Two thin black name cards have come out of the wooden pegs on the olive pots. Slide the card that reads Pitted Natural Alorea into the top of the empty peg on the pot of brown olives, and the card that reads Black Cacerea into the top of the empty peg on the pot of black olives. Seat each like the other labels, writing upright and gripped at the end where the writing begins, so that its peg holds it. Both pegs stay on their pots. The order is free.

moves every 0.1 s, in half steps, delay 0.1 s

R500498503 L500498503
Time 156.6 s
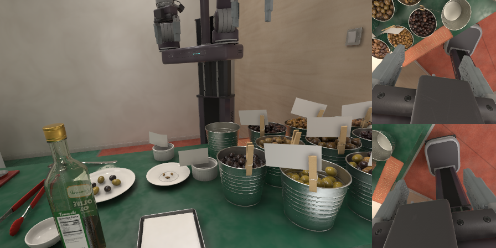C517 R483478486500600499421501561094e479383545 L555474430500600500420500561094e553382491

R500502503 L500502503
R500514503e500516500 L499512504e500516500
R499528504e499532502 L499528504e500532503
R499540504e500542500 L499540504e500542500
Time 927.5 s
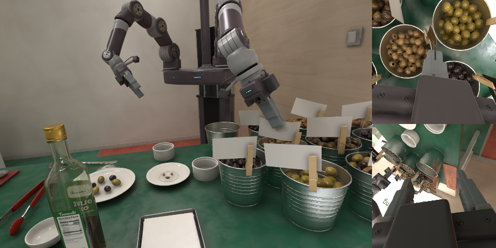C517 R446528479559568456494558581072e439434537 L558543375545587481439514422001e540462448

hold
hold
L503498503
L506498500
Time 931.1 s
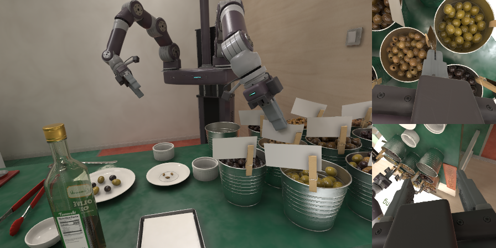C517 R446528479559568456494558581072e439434537 L560545375545587481438514422001e542463448

hold
hold
hold
L500500503
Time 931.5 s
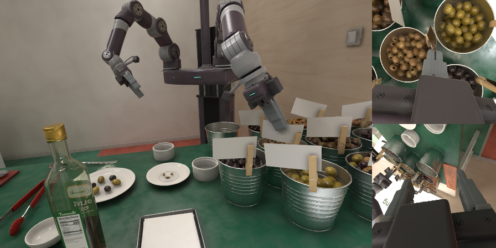C517 R446528479559568456494558581072e439434537 L560545375545587481438514422001e542463448

hold
hold
L499498504
hold
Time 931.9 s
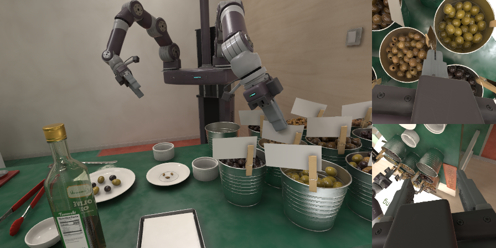C517 R446528479559568456494558581072e439434537 L560545375545587481438514422001e542463448

hold
hold
hold
L502496501500496500500
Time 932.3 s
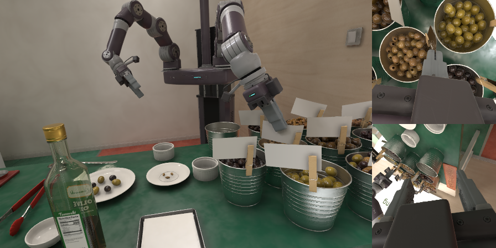C517 R446528479559568456494558581072e439434537 L560545375545587480438514423001e542463448

L500496500500492500500
L498496499501490498500
L497496500501490498500
hold
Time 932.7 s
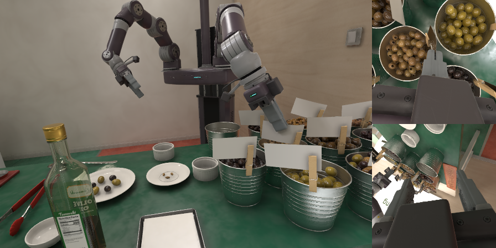C517 R446528479559568456494558581072e439434537 L560545374546587484443515419001e541466447

hold
hold
hold
hold
hold
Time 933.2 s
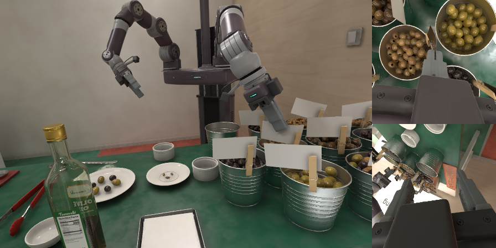C517 R446528479559568456494558581072e439434537 L560545374546587485444515418001e541467447

hold
L500498500
hold
hold
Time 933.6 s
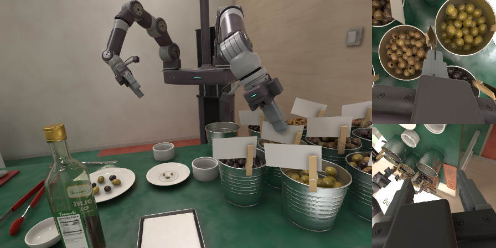C517 R446528479559568456494558581072e439434537 L560545374547587485444515418001e541468447

hold
hold
hold
L499500504
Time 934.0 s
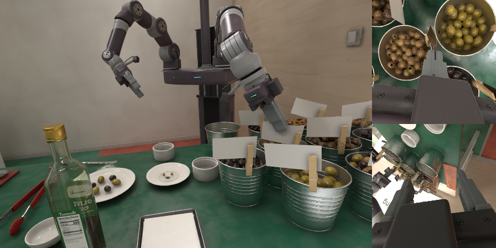C517 R446528479559568456494558581072e439434537 L560545374547587485444515418001e541468446

hold
hold
hold
hold
